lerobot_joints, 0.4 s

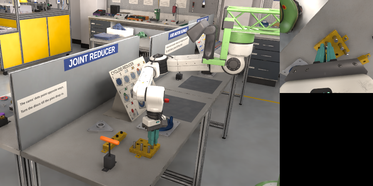R joints 3 82 -98 100 -99 83 -45, 625 337 906, 0 0 -100, 61 79 0, 10. Torso joints 431. Base. Camera 364 1418 1570, 27 -89 -36, -95 -31 4
{"j1.pos": 3.0, "j2.pos": 81.8, "j3.pos": -98.1, "j4.pos": 99.8, "j5.pos": -99.3, "j6.pos": 83.5, "j7.pos": -44.6, "grip.pos": 11, "t1.pos": 430.7, "forward.pos": 0.0, "left.pos": 0.0, "turn_left.pos": 0.0}

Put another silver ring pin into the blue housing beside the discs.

{"j1.pos": 8.6, "j2.pos": 85.3, "j3.pos": -94.4, "j4.pos": 106.5, "j5.pos": -95.6, "j6.pos": 87.0, "j7.pos": -44.1, "grip.pos": 0, "t1.pos": 430.2, "forward.pos": 0.1, "left.pos": 0.0, "turn_left.pos": 0.0}
